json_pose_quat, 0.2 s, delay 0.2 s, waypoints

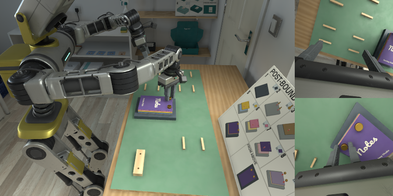R 528 -18 63, -1 0 -100, -79 -61 1, 25. L 443 214 157, 34 0 -94, -2 -100 0, 110. Base. Camera 394 -793 615, 3 81 -58, 100 -5 -2
{"right": {"position": [0.528, -0.018, 0.063], "rotation": [0.003, 0.897, -0.443, -0.003], "gripper": 0.025}, "left": {"position": [0.443, 0.214, 0.157], "rotation": [0.001, -0.985, 0.010, -0.174], "gripper": 0.110}, "base": [0.000, 0.000, 0.000]}

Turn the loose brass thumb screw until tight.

{"right": {"position": [0.528, -0.018, 0.061], "rotation": [0.001, 1.000, 0.029, -0.003]}}
